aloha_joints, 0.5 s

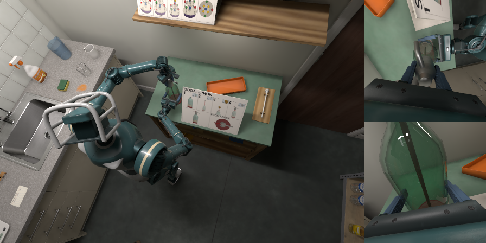R joints 29 11 -72 81 -53 -56 -86, 545 19 96, 98 13 -17, 13 -99 -1, 94. L joints 85 9 -80 67 -98 97 -49, 536 17 261, 0 0 -100, -96 28 0, 43. Torso joints 484. Base. Camera 56 -509 1331, 24 27 -93, 48 -87 -13
[1.487, 0.154, -1.392, 1.173, -1.716, 1.692, -0.854, 0.39, 0.504, 0.189, -1.256, 1.405, -0.926, -0.975, -1.495, 0.85, 0.484, 0.000, 0.000, 0.000]

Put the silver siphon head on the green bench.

[1.487, 0.152, -1.382, 1.169, -1.719, 1.701, -0.621, 0.29, 0.504, 0.188, -1.255, 1.402, -0.922, -0.974, -1.493, 0.73, 0.484, 0.000, 0.000, 0.000]
